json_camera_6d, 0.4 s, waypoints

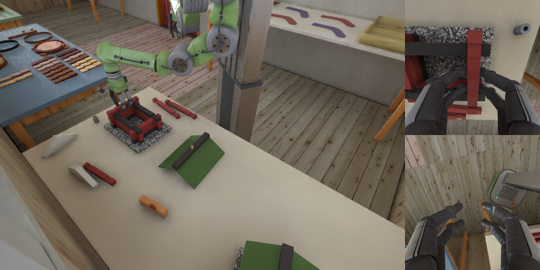R -153 -615 1404, 0 72 70, 63 54 -55, 33, tips 19 -25 146, 18 24 146, -18 24 147, -18 -24 147. L -373 -141 1070, 0 72 70, -76 -45 46, 16, tips 19 17 146, 18 -15 146, -18 -15 146, -18 17 146. Base. Camera 756, 0 -72 -70
{"right": {"position": [-0.153, -0.615, 1.404], "rotation": [0.776, -0.438, 0.454, 0.631, 0.544, -0.554], "gripper": 0.033, "thumb": [0.019, -0.025, 0.146], "index": [0.018, 0.024, 0.146], "middle": [-0.018, 0.024, 0.147], "ring": [-0.018, -0.024, 0.147]}, "left": {"position": [-0.373, -0.141, 1.070], "rotation": [-0.649, 0.532, -0.544, -0.761, -0.453, 0.465], "gripper": 0.016, "thumb": [0.019, 0.017, 0.146], "index": [0.018, -0.015, 0.146], "middle": [-0.018, -0.015, 0.146], "ring": [-0.018, 0.017, 0.146]}, "base": [0.000, 0.000, 0.000]}

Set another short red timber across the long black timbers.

{"right": {"position": [-0.153, -0.615, 1.404], "rotation": [0.776, -0.438, 0.454, 0.631, 0.545, -0.553], "gripper": 0.033, "thumb": [0.019, -0.025, 0.146], "index": [0.018, 0.024, 0.146], "middle": [-0.018, 0.024, 0.147], "ring": [-0.018, -0.024, 0.147]}, "left": {"position": [-0.374, -0.136, 1.075], "rotation": [-0.649, 0.532, -0.545, -0.761, -0.453, 0.464], "gripper": 0.002, "thumb": [0.019, 0.006, 0.141], "index": [0.018, 0.002, 0.139], "middle": [-0.018, 0.002, 0.139], "ring": [-0.018, 0.001, 0.140]}, "base": [0.000, 0.000, 0.000]}
